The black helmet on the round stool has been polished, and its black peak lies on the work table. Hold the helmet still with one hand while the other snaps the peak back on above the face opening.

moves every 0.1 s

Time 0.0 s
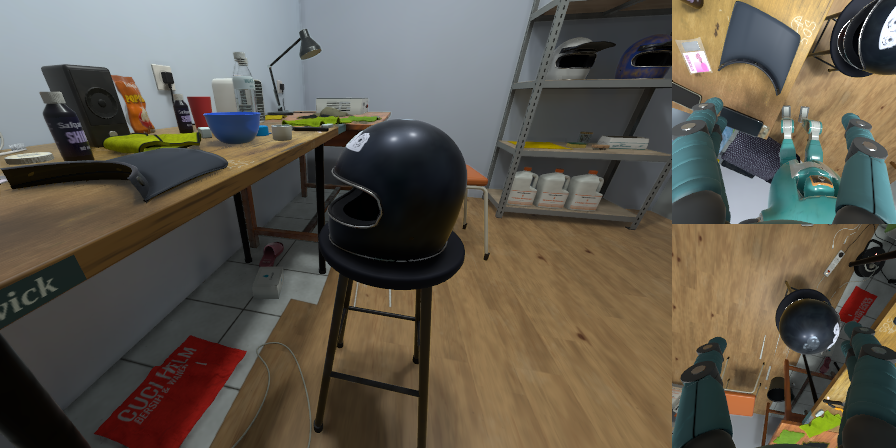C527 R561450347500600501401501487126t500425646i512574647m488574647e516416292 L447459331500600500599500514126t500575645i512426647m488426647e400418276

hold
Rt500498499i500503499m500503499
R500500500t500490494i500510495m500510495
Rt500481487i500520488m500520488
Rt500477483i500524484m500524484
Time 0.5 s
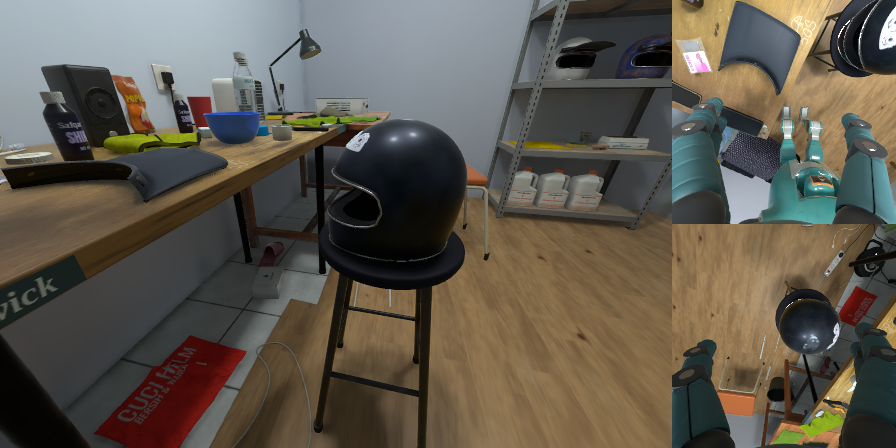C527 R561450347500600501401501486126t500412637i512587640m488587640e516416292 L447459331500600500599500514126t500575645i512426647m488426647e400418276

Rt500482485i500520486m500520486
hold
hold
hold
R499501501 L500501500t500499500i500501500m500501500
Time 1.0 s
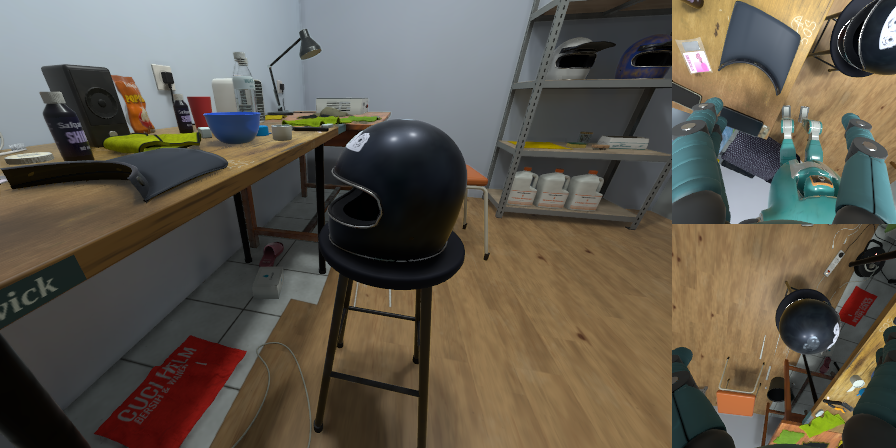C527 R561450347500600501401501486126t500399626i512602629m488602629e516416292 L447459331500600500599500514126t500575645i512426647m488426647e400418276

R495506504500496500500 L497505499501497499500t500491500i500509500m500509500
R490513509500491500500 L492509499501493499500t500488500i500512500m500512500
R484520515500487500500 L487515498502489498500t500489500i500511500m500511500
R480525519500483500500 L485520498502487497500t500492500i500511500m500511500
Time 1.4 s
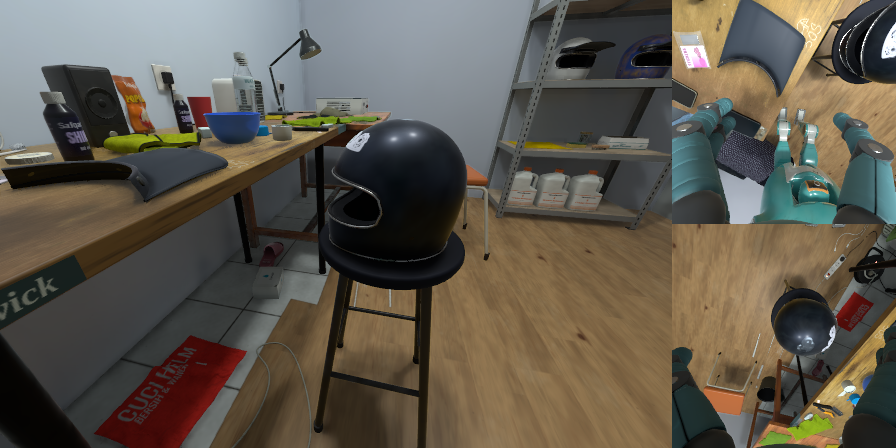C527 R557455351500600501403500475126t500399626i512602629m488602629e514419292 L444463330501600502597499524109t500564646i512438647m488438647e395419274

R480527519500481500500 L484521498503486497500t500493500i500511500m500511500
R480527518500481500500 L485521498503485497500t500494500i500511500m500511500
R481527517500482500500 L486520498503485496500t500494500i500511500m500511500
R482526516500482500500 L486520499503485497500t500494500i500511500m500511500
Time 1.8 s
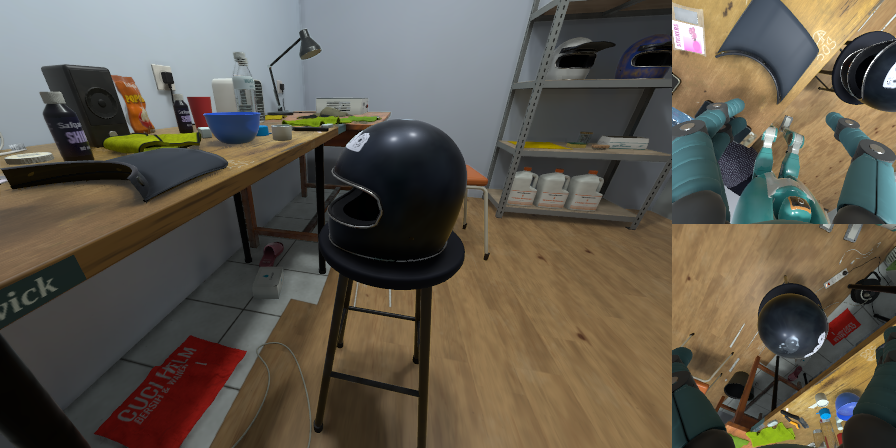C527 R548467359501600500414501449126t500399626i512602629m488602629e512425295 L437472329505600507589492544088t500556646i512450647m488450647e387424268

R484526516500481500500 L487520499502485497500t500493500i500511500m500511500
R485525515500481501500 L488520500502485497500t500492500i500511500m500511500
R485525514500481501500e500508504 L489520500503486497500t500491500i500512500m500512500e488506488
R486524513501482500500 L490520500503486497500t500491500i500512500m500512500e489505488
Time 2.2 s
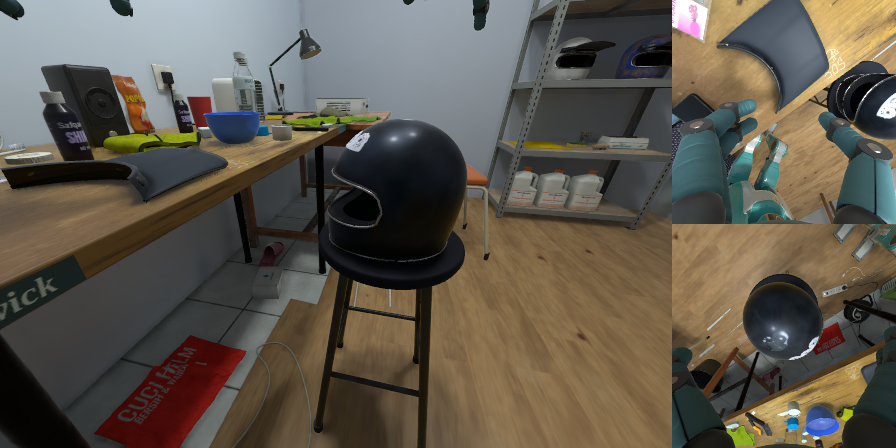C527 R541478365500600500432500426126t500399626i512602629m488602629e511430297 L432481329507599512577487562066t500547646i512464647m488464647e381427264

R487523512501482500500 L491519500503485497500t500491500i500505500m500505500
R487523512500481500500 L491520501503485497500t500490500i500505500m500505500
R489523511500481500500 L492519501503485497500t500489500
R490523510500482501500 L493519501503485497500t500497499i500505499m500505499
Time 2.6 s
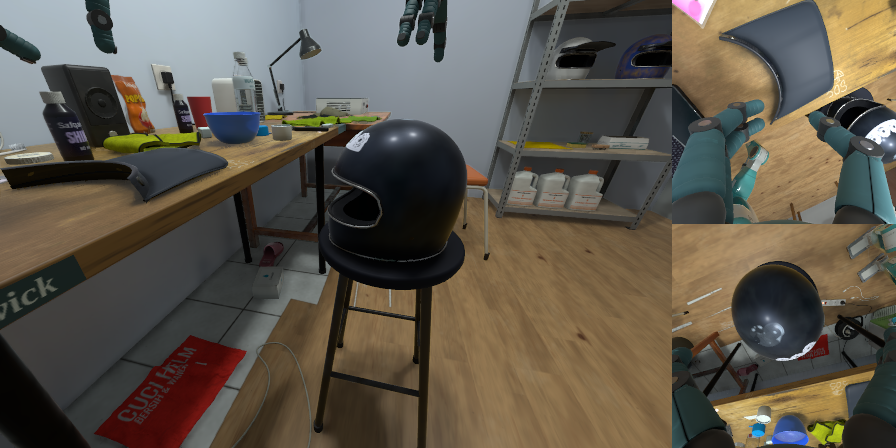C527 R536488371501600500456500410126t500399626i512602629m488602629e511435300 L428490329508598519560480577047t500535646i512471647m488471647e377430260

R491523509500482501500 L494519501503486497500t500487497i500511497m500511497
R491522508500481500500 L494519502503486497500t500496499i500502499m500502499
R492521507500481500500 L495518503503485496500t500488498i500505499m500505499
R493521506500481500500 L496519503502485496500t500502501i500494501m500494501
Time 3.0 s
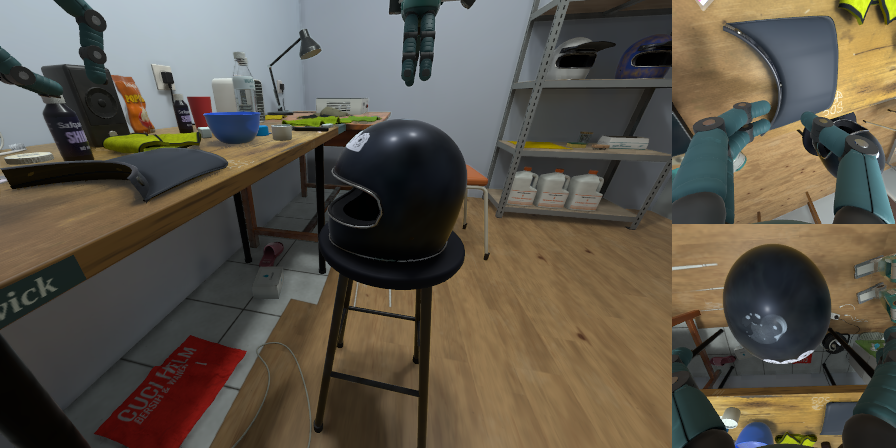C527 R532498374500600500483500401126t500399626i512602629m488602629e512440302 L425498330508596525540474588032t500526644i512477645m488477645e374434258

R495521505500482500500 L497519503502485497500i500495501m500495501
R495521505500483500500 L497519503503486497500
R495522504500487501500 L498520504502491498500e500502502
R496523503501493501500 L499521505501496499500
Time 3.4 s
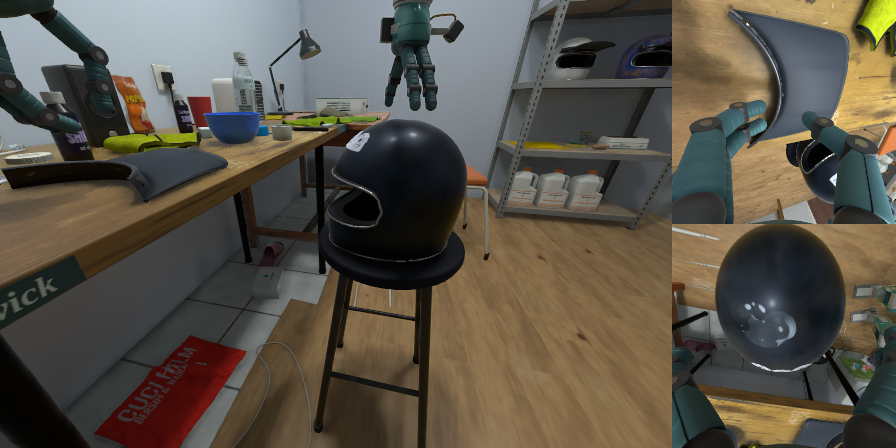C527 R530507376500600499508499400126t500399626i512602629m488602629e513445304 L424506332507595529522470593039t500529645i512473646m488473646e374436258

R498521502501497500500 L500518506
R499516501 L500514504
R500508500 L500507502
R501503500
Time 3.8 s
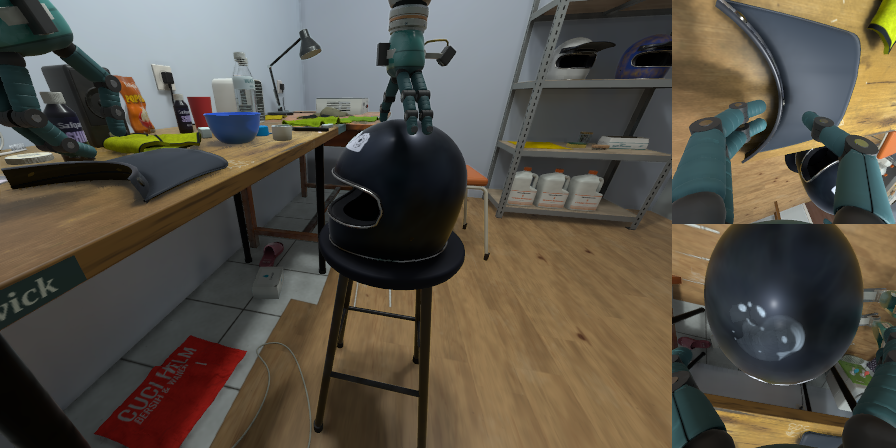C527 R529515377500600500510500401126t500399626i512602629m488602629e512449304 L424513333507595530521469593040t500529645i512472646m488472646e374437260

hold
hold
R503509498 L500506503t500496500i500504500m500504500
R505519497 L501512507500501501500t500495500
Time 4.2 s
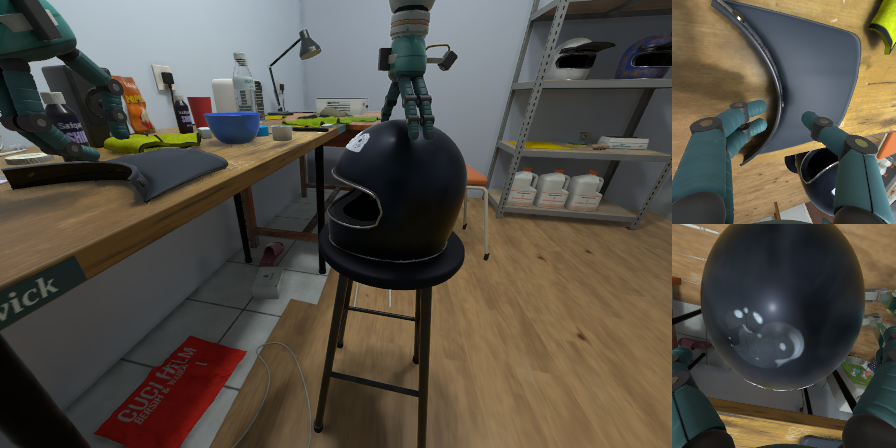C527 R530517376500600500510500401126t500399626i512602629m488602629e512450304 L424514335507595530521469593036t500527645i512474646m488474646e375438261

R503523498 L501516508i500504500m500504500
R501520500 L501516506t500498500i500501500m500501500
R500515499 L501513504t500493498i500505499m500505499
R499509500 L501510503t500498500i500503500m500503500
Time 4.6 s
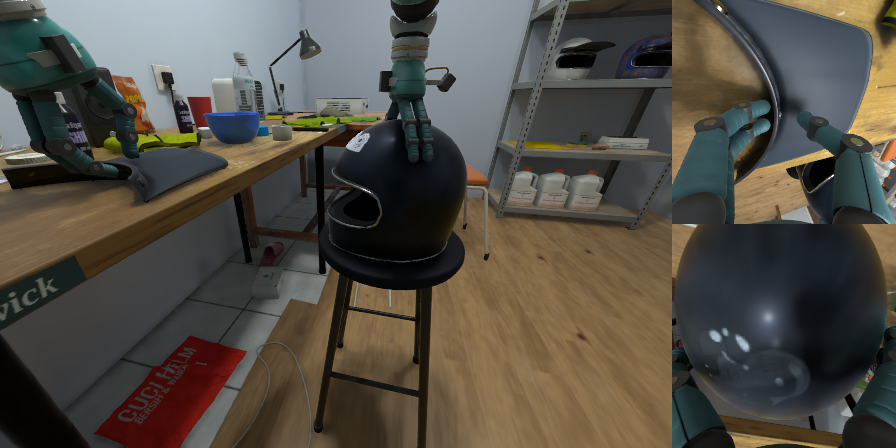C527 R531524376500600501510501401126t500398625i512602629m488602629e511454304 L425520337507595530522469593027t500521644i512478646m488478646e376440265

R499506499 L500506502t500494498i500505499m500505499
Lt500501501i500500501m500500501
Lt500495499i500503499m500503499
Lt500503502i500499501m500499501
R500504499i500499501
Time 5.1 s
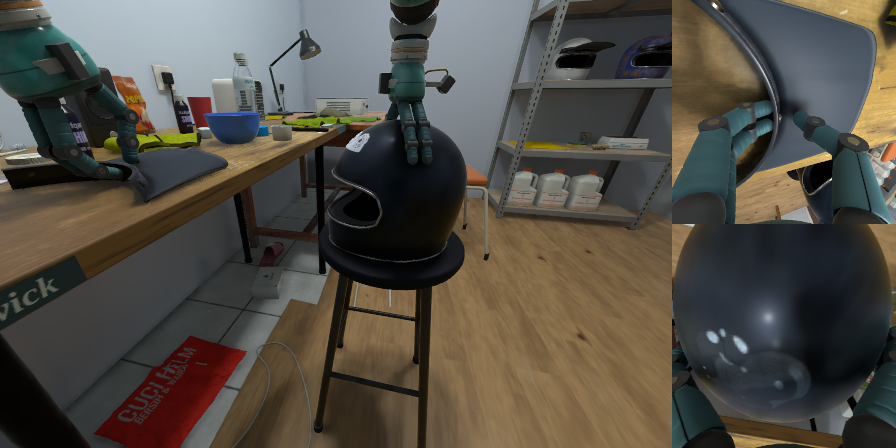C527 R531525377500600502510502401126t500398625i512603628m488603628e511454304 L424521337507595530522469593021t500519644i512481646m488481646e376440265

L500502501
L501505502t500503500
R500500500500500500500 L500500500t500502500
Lt500503501
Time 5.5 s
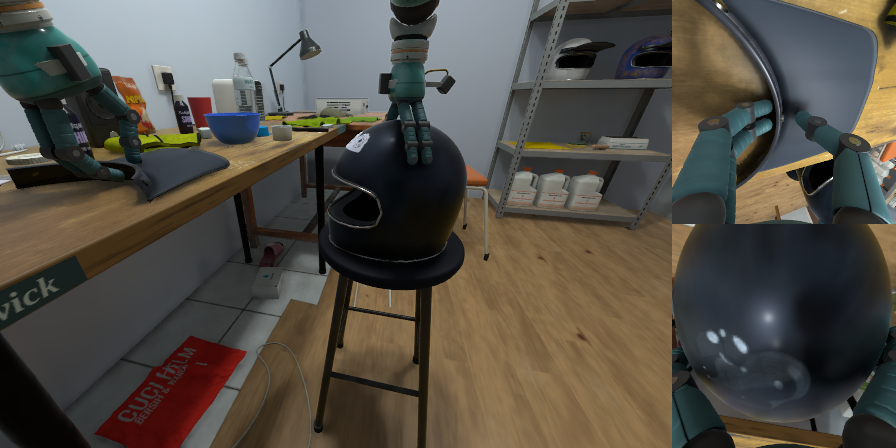C527 R531525377500600503510503401126t500398625i512603628m488603628e510454304 L424521337507595530522469592026t500522645i512479647m488479647e376441265

R500501500 Lt500501501
Ri500498501
Rt500499500 Lt500499500
hold
Lt500496500i500503500m500503500
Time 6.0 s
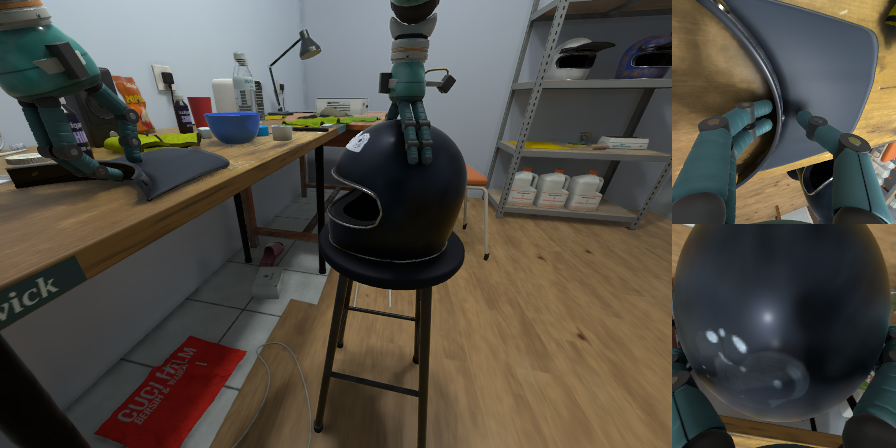C527 R531525376500600502510502401126t500397625i512601629m488603628e510454304 L424521337507595530522469593027t500523646i512479647m488479647e376441265

R500501501t500501501 Lt500494500i500505500m500505500
Lt500494500i500505500m500505500
Lt500493499i500505500m500505500
Rt500502501 Lt500493499i500505500m500505500
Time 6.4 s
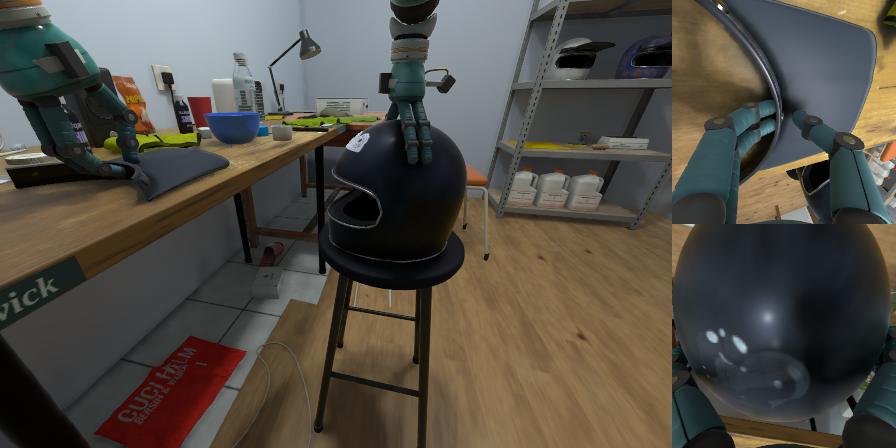C527 R531525377500600502510502401126t500397625i512601629m488603628e511454304 L425521337507595530522469592015t500517646i512485647m488485647e376440265

Ri500501499 Lt500493499i500505500m500505500
Lt500494500i500506500m500506500
Lt500494499i500500499m500501499
Lt500493499i500500499m500500499
Lt500493499
Lt500493499
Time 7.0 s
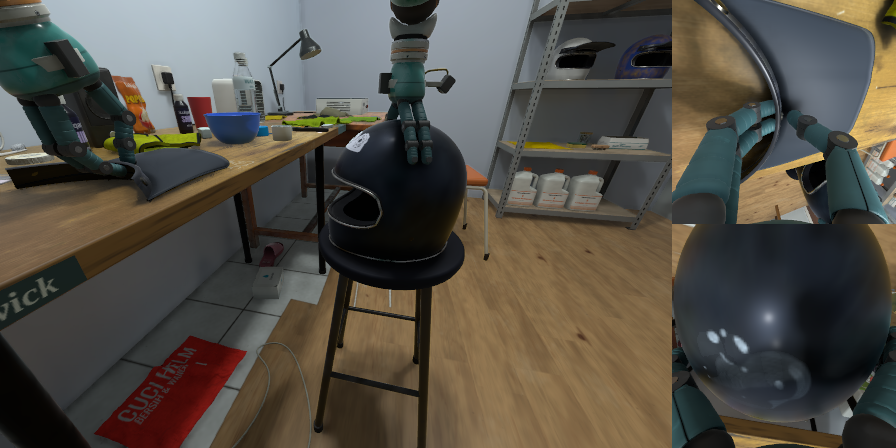C527 R531525377500600502510502401126t500398625i512602629m488603628e511454304 L425521338507595531522469592009t500511646i512485647m488485647e376440265

Lt500495498i500504499m500504499
Lt500484491i500514494m500514494
Lt500474483i500523489m500523489
Lt500472481i500525487m500526487
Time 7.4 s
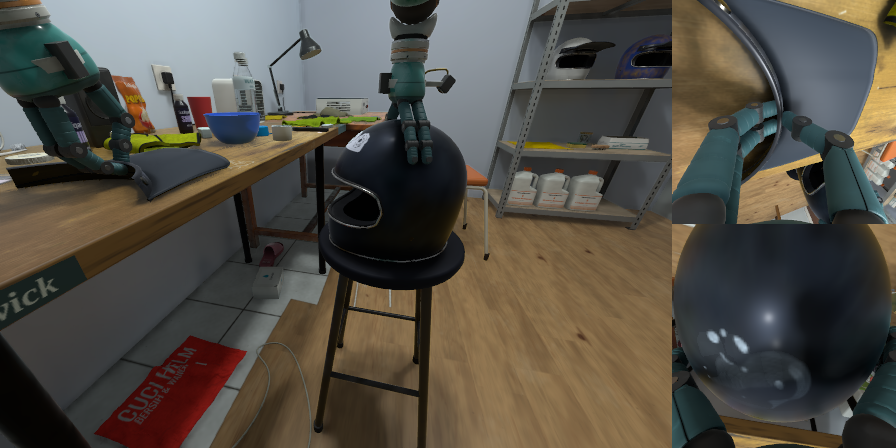C527 R531525377500600502510502401126t500398625i512602629m488603628e511454304 L425521337507595530522469592000t500504642i512489646m488489646e376440265

Lt500475483m500523488
Lt500476484m500523488
hold
Rt500501501i500501499 L500500500
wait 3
R500502500 L500500500
R500506500
R500508500500499500500
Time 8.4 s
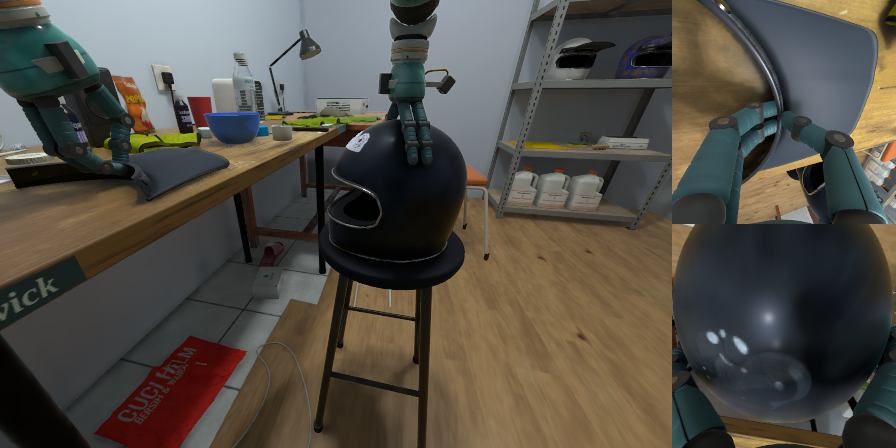C527 R531525377500600502510502401126t500398625i512603628m488603628e511454304 L424521337507595530522469593000t500504642i512489646m488489646e376440265

R501508500500496500500
R503508499500492500500m500499501
R504509498500488500500i500499500
R505509498500484501500i500499501m500498501
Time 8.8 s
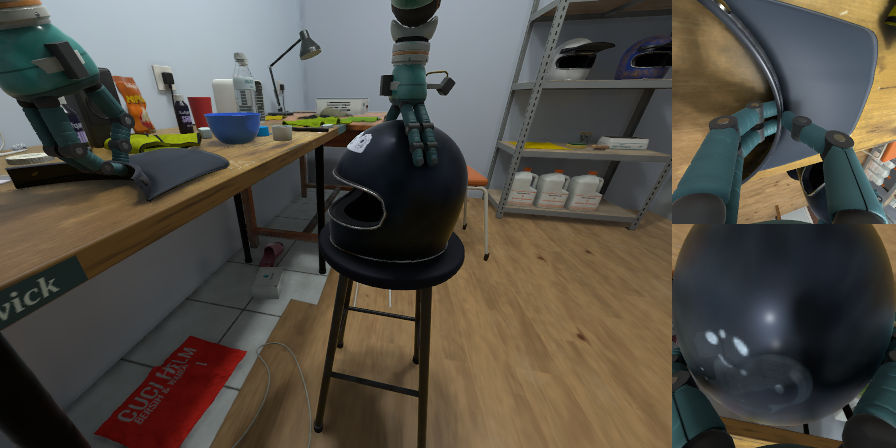C527 R531525376500600502518502402126t500397625i512604627m488604627e511454304 L424521337507595530522469593000t500504642i512489646m488489646e376441265

R506510498500482501500t500502502m500498502
R506510498500483500500i500498502m500498502
R504510498499485500500t500503502
R503510498499488500500i500496503m500496503
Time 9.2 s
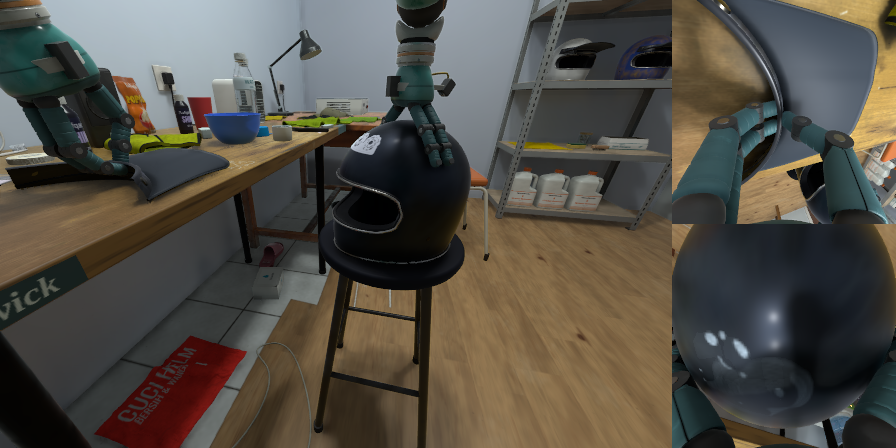C527 R533526376500600502536502407126t500397625i512605626m488605627e511454304 L424521337507595530522469592000t500504642i512489646m488489646e376441265

hold
Rt500503502i500495503m500495503
Ri500495503m500496503
Rt500504503i500496503
R501504501i500496503 L500498501
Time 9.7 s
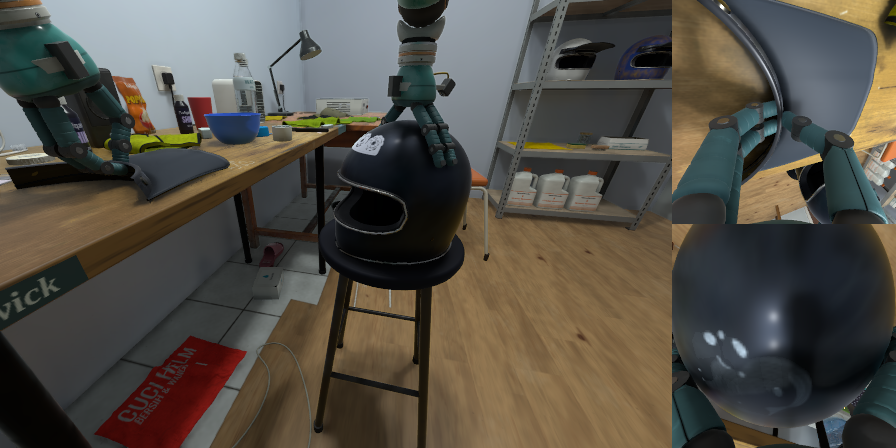C527 R534526375500600502539502408126t500397625i512603628m488603628e510454304 L424521337507595530522469592000t500504642i512489646m488489646e376441265

R503490500 L500494501
R509473499500497498500 L501489501
R519455497500498492500t500504503 L501487500
R521457495499500489500t500500499i500501499m500501499 L500489499
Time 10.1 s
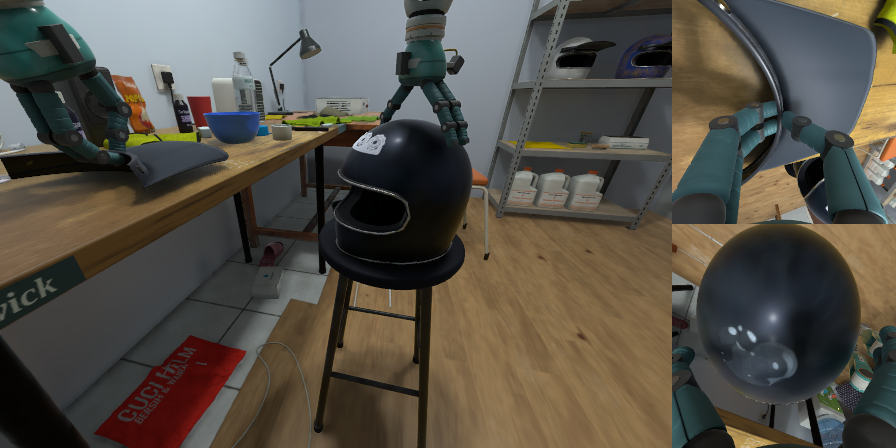C527 R538515374505600502541500409126t500401628i512599631m488600630e510449302 L425517337507595530522469593000t500504642i512489646m488489646e376439264

R512477497499500493500t500498498i500503498m500502498e496503498
R503495500t500497498e495518500 L500499500t500477485i500523488e500500500
Re496523501 L500500500e500499500
Re498522501
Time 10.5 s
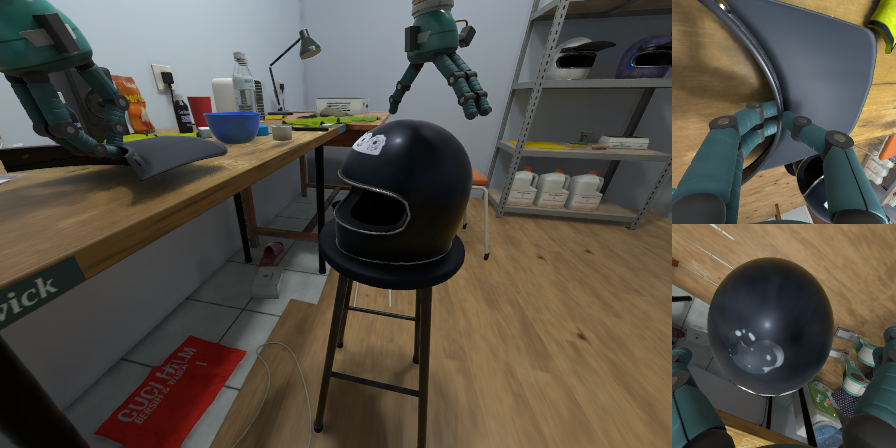C527 R541509374512599501541496409126t500398626i512602629m488600630e508453302 L425516337507595530522469593000t500504642i512489646m488489646e376439264

R500500500m500503498e500522502
Re501521502
Re502521502
Re504523503
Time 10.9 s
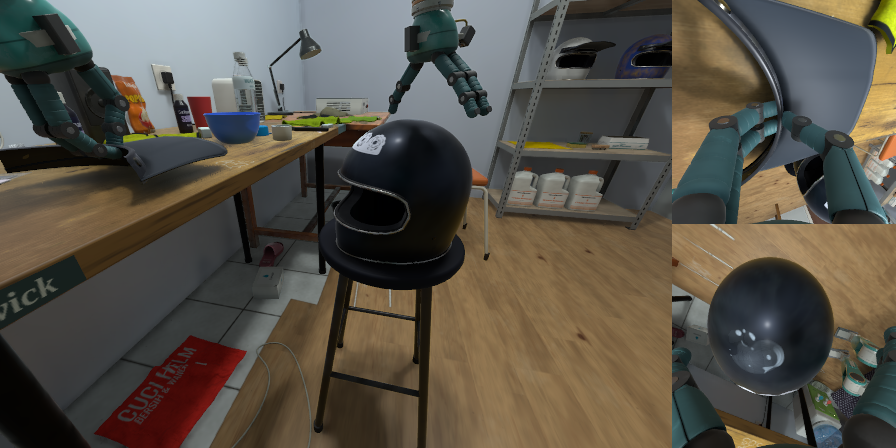C527 R541509374512599501541496409126t500398625i512602629m488603628e509463303 L425516337507595530522469593000t500504642i512489646m488489646e376439264

R500500500e505523502
R499500500e506522502
R505496499500500494500t500508507i500491506m500491506e504517501 L500499500
R518486497500501481500t500512511i500487509m500486509e499512498 L500494500500499500500
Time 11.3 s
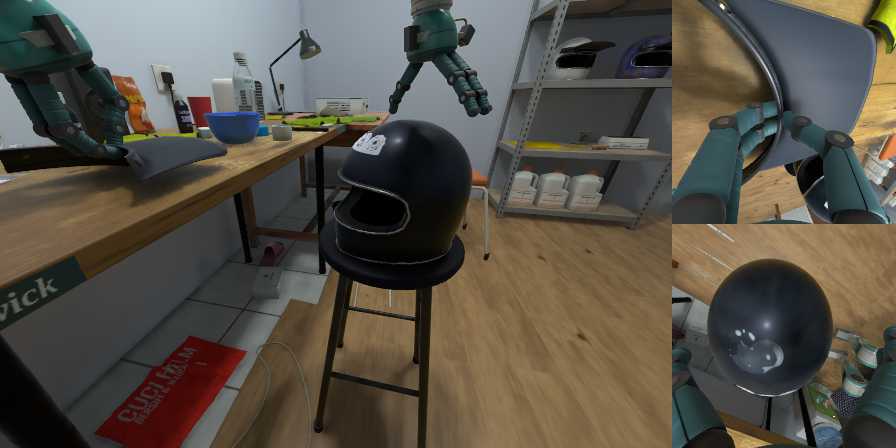C527 R542508373515599501541495409126t500399627i512601630m488601630e511472304 L425516337507595530522469593000t500504642i512489646m488489646e376439264

R528478494499502471500t500512510i500488508m500487508e497511496 L501490500500497500500
R536478492499502468500t500513510i500490506m500489507 L502490499499494500500
R534479492499501467500t500515510i500492505m500489508 L503491500499491500500
R522479492500499467500t500514508i500486508m500488508 L503492501499489499500
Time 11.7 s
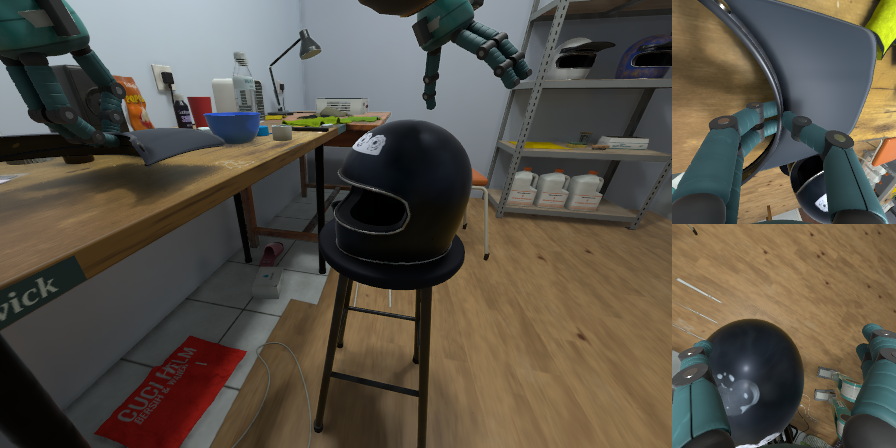C527 R557499370557582499532476408126t500416640i512587639m488586640e510478302 L425512337504596529514470594000t500504642i512489646m488489646e377437264

R505477491501496467500t500513505i500487508m500487507 L503492501499487499500
R491476490502494468500t500510502i500488505m500485504e487531478 L503493502500485500500
R480478489503491468500t500505501i500489503m500487502e487535475 L504494503499483500500
R470481489503489469500t500501500i500490501m500488500e490539470 L505495503499482499500
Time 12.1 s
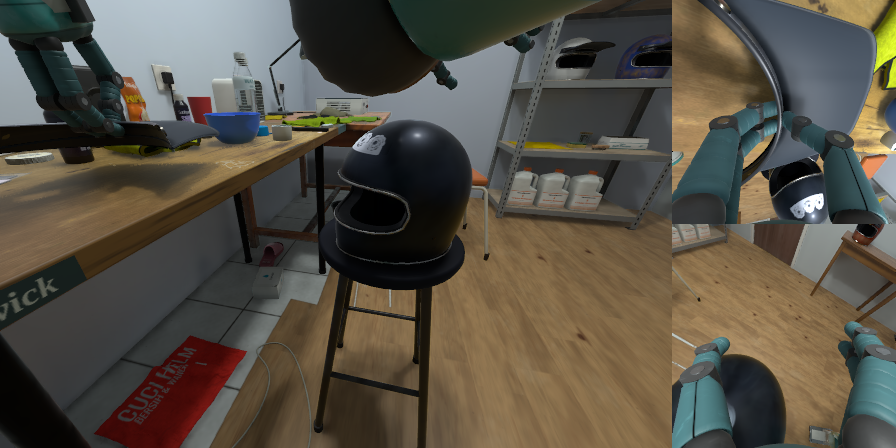C527 R555487366589545508526465410123t500430645i512571646m488568647e504491293 L427509338498596529493471596000t500504642i512489646m488489646e380435267

R461484487502487470500t500501500i500487500m500488500e496543469 L505495504499480499500
R454489484501485471500t500504500i500489500m500488500e502546468 L505496505499479499500
R450495482500483472500t500510500i500489500m500488500e508546467 L506497506498478499500
R448500480499481474500t500511500i500488500m500488500e516546469 L505499507498477499500
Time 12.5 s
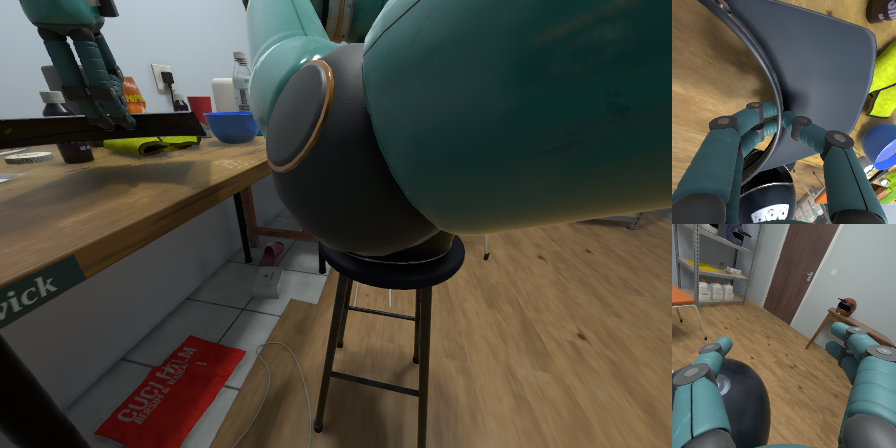C527 R536481360595504530528454416104t500434646i512557647m488554647e504510279 L429507340491596525463474589000t500504642i512489646m488489646e384433272

R447505479497480474500t500510500i500488500m500488500e524545473 L505499508499476499500
R448511478496480474500t500509500i500489500m500488500e531542478 L506499508499475499500
R451516477495480475500t500508500i500488500m500488500e536538482 L509499509499474499500
R454520476493480475500t500509500i500488500m500488500e538534485 L513500511500474498500
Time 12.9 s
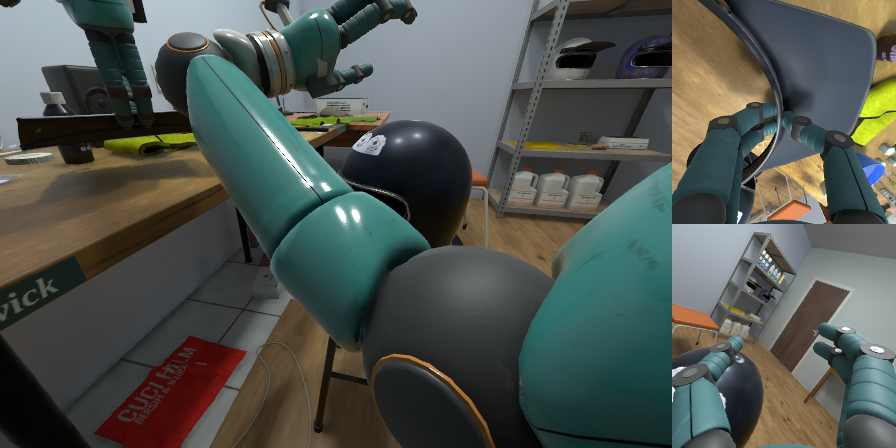C527 R512485351577473558532438428078t500446646i512543647m488540647e517528268 L431507343484597519432476569000t500504642i512489646m488489646e392432279

R458524476492481474500t500510500i500488500m500488500e535530480 L518500511500474498500t500477486m500524488
R462528475492482473500t500510500i500488500m500488500e531526473 L522500512500475498500
R465531475491482473500t500510500i500488500m500489500e531524470 L525500513500475498500
R468534474491483473500t500510500i500489500m500495500e533522469 L528501512500475498500
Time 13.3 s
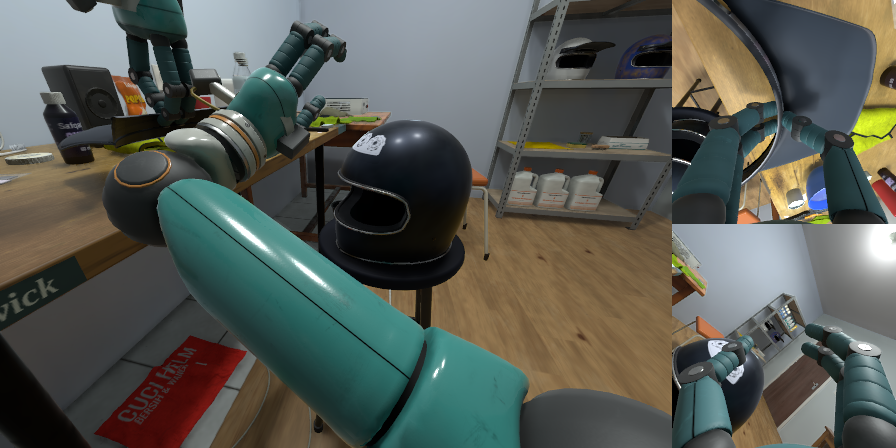C527 R494497340543458580521419446052t500458646i512529647m488526647e531540257 L440507349481598512410478538000t500504643i512489646m488490646e403433287

R472536473492483473500t500512500i500494500m500496500e533519466 L531501512500475499500
R475538471493483473500t500512500i500496500 L533501512500476499500
R479537471494484475500t500512500 L529501510500481498500
R484534473495486478500t500507498i500494498m500494498 L516501505501489499500
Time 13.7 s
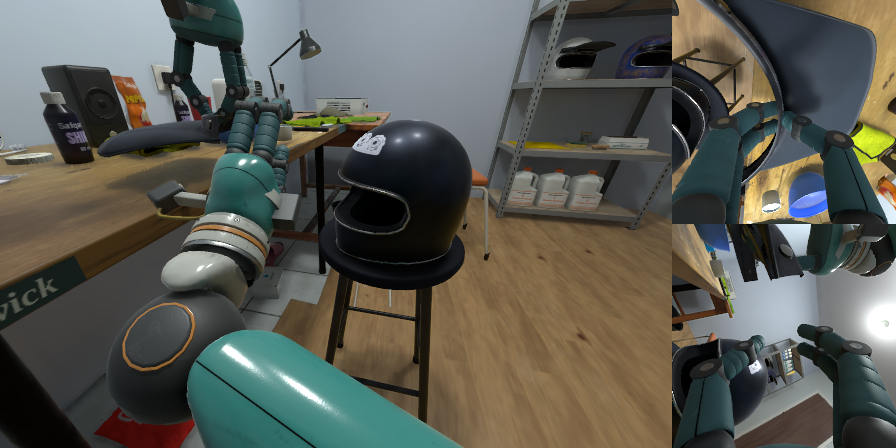C527 R481513328504458591498409458033t500472646i512522647m488522647e546547243 L454507354480598505402480506000t500504643i512489646m488490646e418435295

R489524480496490484500t500503500i500499500m500499500
R495512490t500505498i500497499m500497499
Rt500512497i500493498m500493498
R500500501500500500500t500501501i500502501m500502501
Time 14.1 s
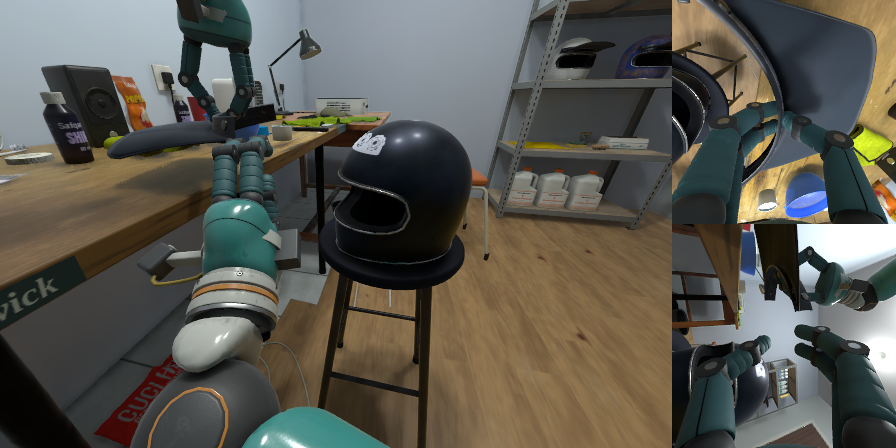C527 R478520322490462592489409461021t500479644i512518646m488518645e552549239 L455507354480598505402480502000t500504643i512489646m488490646e419435295

Ri500504501
Rt500495502
L500500500499500500500
Rt500498500i500502500m500502500 L501500501
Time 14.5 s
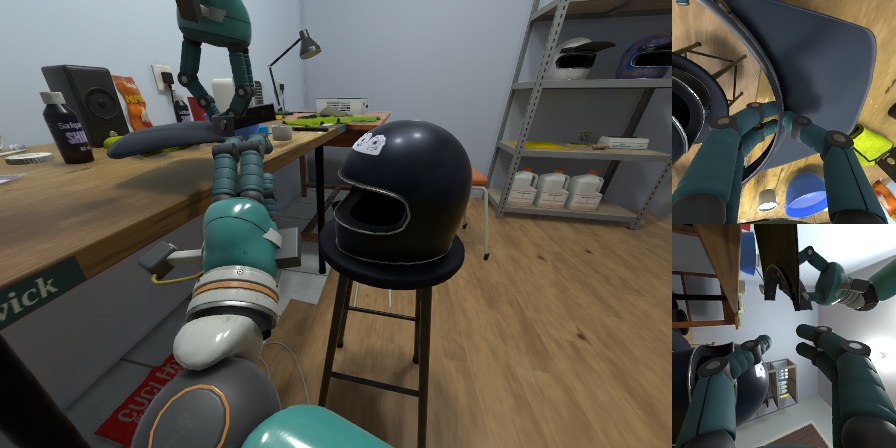C527 R478520322490462592489409461027t500477646i512522647m488521647e552549239 L455507354480598505402480502000t500504643i512489646m488490646e419435295

R500501498500498499500 L509500502500497500500
R499501495499496498500t500499500 L517499503500492500500
R499502494499495497500 L528500504500487499500
R498501494499496498500 L537501504501483499500
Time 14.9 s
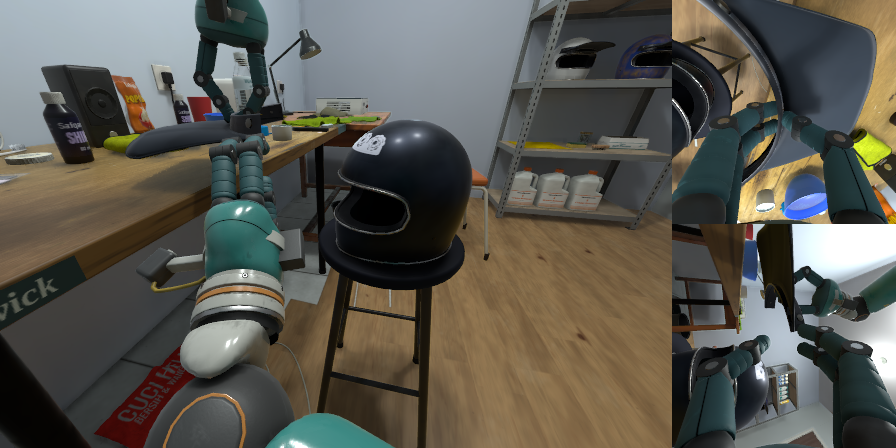C527 R478520321485463592488409461029t500476646i512523647m488523647e555549238 L462507355481598503402481491000t500504643i512489646m488490646e426436297

R499501497499498499500 L541501503501482500500
L542501501500482499500
R500500500 L537501499500484499500
L530502498500487499500
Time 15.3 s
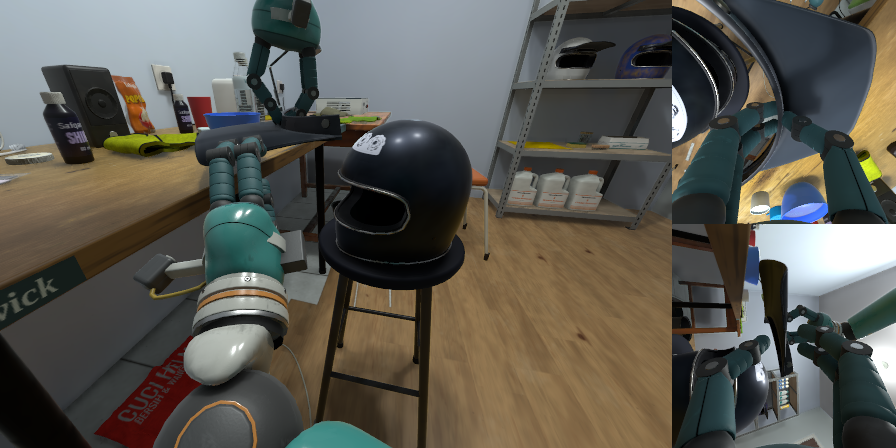C527 R477521320483464592488408462029t500476646i512523647m488523647e555549237 L479508356482598498408482466000t500504643i512489646m488490646e442440300

L522501498501490499500
L516501498501493500500
L508500499500496500500
L503500500
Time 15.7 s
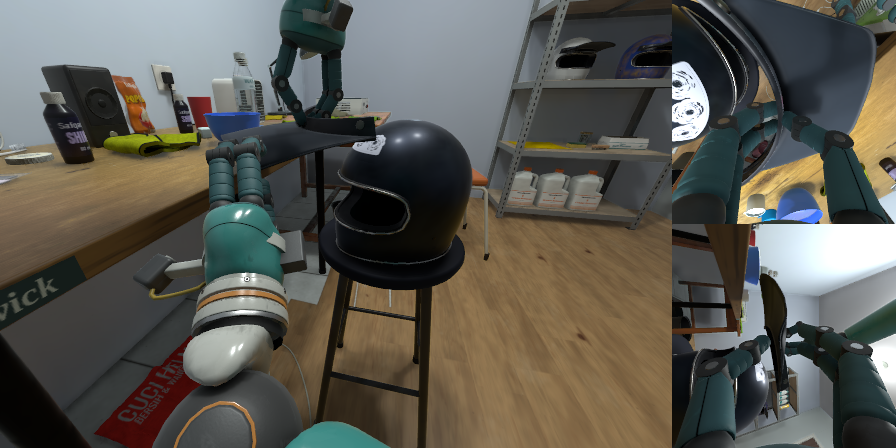C527 R477521320483464592488408462029t500476646i512523647m488523647e555549237 L487508355482598497412483455000t500504643i512489646m488490646e449442300

hold
hold
R500500505500500499500e501500506
R500499511500500498500e500499509
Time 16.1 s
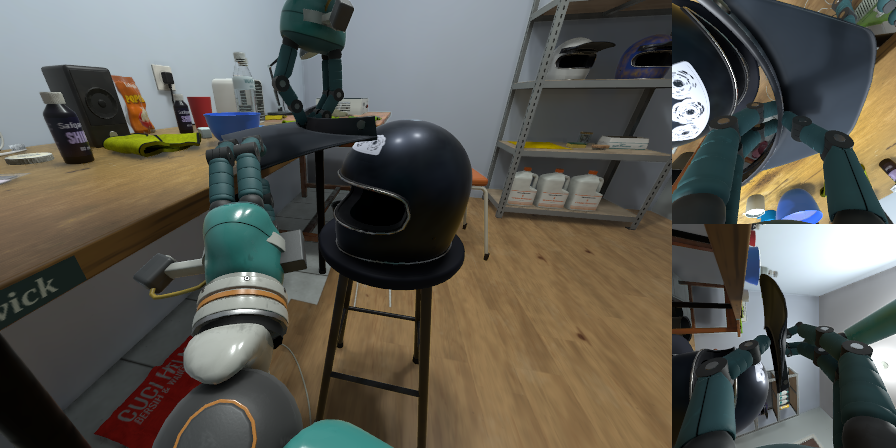C527 R477521320483464592487408462029t500476646i512523647m488523647e556549238 L487508355483598497412483455000t500504643i512489646m488490646e449442300

R498496518e496499511 Lt500477486m500524487
R496492522e492498513
R495490523499500500500e490498514
R496490522t500505500i500496500m500496500e491498514
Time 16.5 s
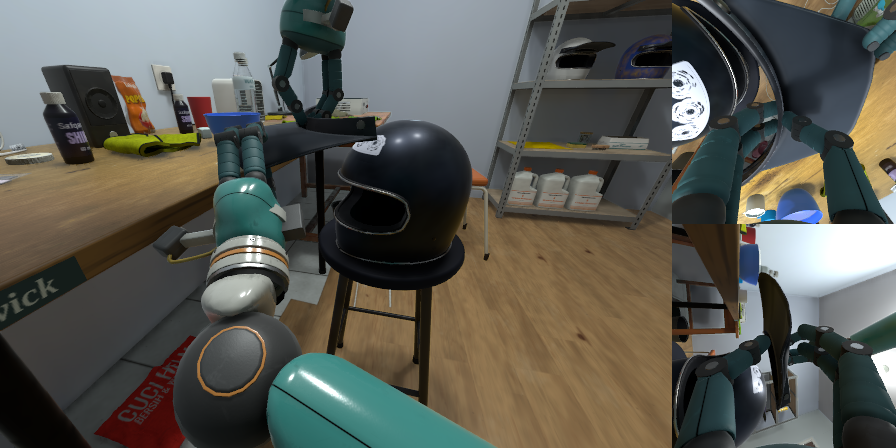C527 R476518329482465592486408462029t500476646i512523647m488523647e553548244 L487509355483598497412483455000t500504643i512489646m488490646e449442300

R496491519i500495500m500495500
R496492516t500506500m500495500
R498494512t500506500i500495500m500495500
R498496508t500505500i500495500m500495500
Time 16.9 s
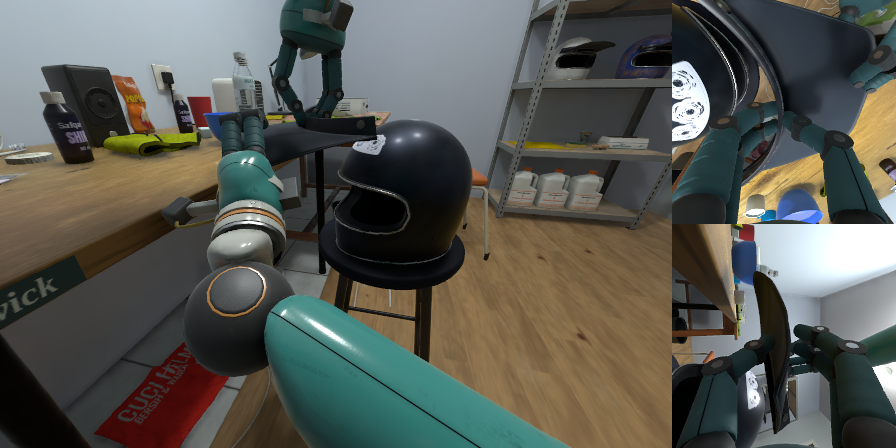C527 R474514337483465592486408463018t500482646i512518647m488517647e549547249 L487508355483598497412483455000t500504643i512489646m488490646e449442300

Rt500506500i500495500m500495500
Rt500505500i500495500m500495500
Rt500500499i500495500m500495500
Rt500499500i500495500m500495500
